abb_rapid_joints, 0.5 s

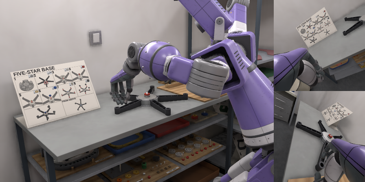R joints 23 138 -51 128 -133 -26 -140, 320 -381 96, 1 1 -100, 81 59 2, 27, tips 16 18 106, 16 76 108, 6 44 74, -10 40 66. L joints 92 107 -48 133 95 -61 19, 380 338 222, 0 0 -100, -97 24 0, 0, tips 14 -41 123, 22 -50 125, 4 -50 125, -13 -51 122. Torso joints 389. Base. Camera -179 1252 582, 46 -84 -29, -88 -47 -4
T_ROB_R: MoveAbsJ [23.3,138.3,-51.1,127.9,-133.4,-25.7,-139.9], vmax, fine, tool0;
T_ROB_R: g_MoveTo 27.3;
T_ROB_R: Set_thumb [16.3,17.6,106.4];
T_ROB_R: Set_index [16.3,75.9,107.6];
T_ROB_R: Set_middle [6.2,43.7,74.1];
T_ROB_R: Set_ring [-9.9,40.1,66.1];
T_ROB_L: MoveAbsJ [92.1,106.6,-48.1,133.4,94.8,-60.6,19.0], vmax, fine, tool0;
T_ROB_L: g_MoveTo 0.0;
T_ROB_L: Set_thumb [14.0,-41.2,123.2];
T_ROB_L: Set_index [21.7,-50.2,125.4];
T_ROB_L: Set_middle [4.2,-49.7,125.0];
T_ROB_L: Set_ring [-13.0,-51.1,121.7];
Set_torso [389.0];
Set_base [0.0,0.0,0.0];

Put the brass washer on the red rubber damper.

T_ROB_R: MoveAbsJ [18.8,135.1,-66.8,105.7,-148.9,-54.8,-146.4], vmax, fine, tool0;
T_ROB_R: g_MoveTo 27.5;
T_ROB_R: Set_thumb [16.2,17.5,106.3];
T_ROB_R: Set_middle [6.2,43.6,73.5];
T_ROB_R: Set_ring [-9.9,40.1,65.6];
T_ROB_L: MoveAbsJ [92.2,106.5,-47.8,133.3,94.9,-60.9,19.1], vmax, fine, tool0;
T_ROB_L: Set_thumb [14.9,-43.5,122.5];
T_ROB_L: Set_index [21.3,-47.6,124.7];
T_ROB_L: Set_middle [4.3,-48.6,124.4];
T_ROB_L: Set_ring [-13.0,-51.0,121.7];
Set_torso [387.7];
Set_base [-0.1,0.0,0.0];
